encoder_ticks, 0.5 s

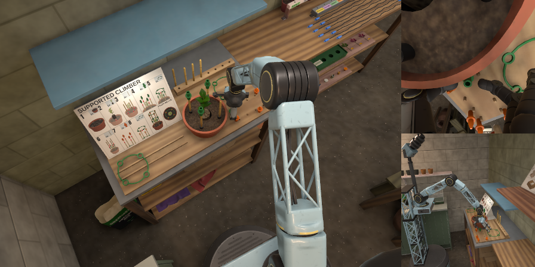R joints 23 57 7 87 -9 36 17, 774 -232 893, 1 1 -100, 87 -49 0, 40, tips 0 -33 158, 30 124 157, 0 30 161, -30 122 159. Torso joints 637. Base. Camera 209 182 2051, 40 -16 -90, -44 -90 -3
2304,2695,2122,3037,1951,2463,2242,40,0,-33,158,30,124,157,0,30,161,-30,122,159,637,0,0,2048

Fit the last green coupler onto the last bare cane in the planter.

2303,2707,2120,3034,1951,2452,2243,38,0,-31,158,30,124,157,0,30,160,-30,125,156,637,0,0,2048
